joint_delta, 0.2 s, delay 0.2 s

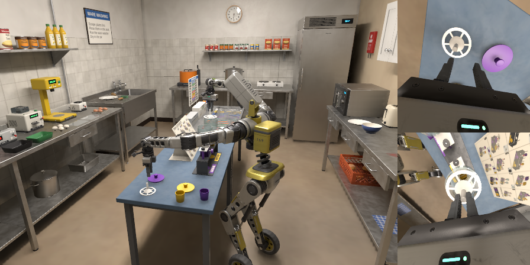R joints 130 13 -103 71 -53 100 132, 447 -43 398, 0 0 -100, 96 26 0, 13. L joints 98 76 -108 65 96 -81 -152, 413 584 117, 0 0 -100, 64 -77 0, 46. Torso joints 368. Base. Camera -827 1453 875, 65 -69 -32, -73 -68 -2

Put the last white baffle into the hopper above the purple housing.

R500500500500500500500487 L454484500413527533472500
